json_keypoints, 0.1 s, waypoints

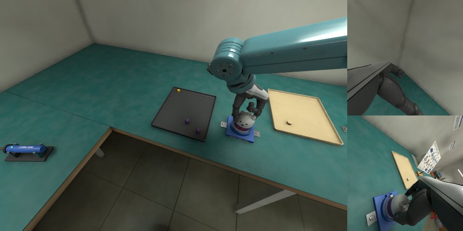R 533 -195 64, -18 -8 -98, 27 -96 3, 31, tips 15 15 124, 14 77 125, 6 45 63. L 531 153 432, 69 -45 -56, -57 -82 -4, 96, tips 15 12 123, 21 -106 124, 4 -106 125. Base. Camera 217 8 404, 66 7 -75, 10 -99 0
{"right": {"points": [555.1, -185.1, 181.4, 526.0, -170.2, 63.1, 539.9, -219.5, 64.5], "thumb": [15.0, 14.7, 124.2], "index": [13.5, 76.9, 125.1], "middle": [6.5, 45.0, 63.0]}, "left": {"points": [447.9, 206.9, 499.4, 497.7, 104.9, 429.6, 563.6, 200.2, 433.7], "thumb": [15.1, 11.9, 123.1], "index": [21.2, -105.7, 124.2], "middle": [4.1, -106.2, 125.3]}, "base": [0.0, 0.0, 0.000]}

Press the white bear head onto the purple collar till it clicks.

{"right": {"points": [554.6, -184.8, 180.7, 527.6, -177.3, 62.6, 537.2, -211.6, 63.6], "thumb": [18.1, 40.2, 118.2], "index": [17.8, 52.0, 118.7], "middle": [6.5, 44.0, 64.2]}, "left": {"points": [447.8, 207.0, 499.4, 497.6, 104.9, 429.7, 563.5, 200.3, 433.7]}, "base": [0.3, -0.1, 0.000]}
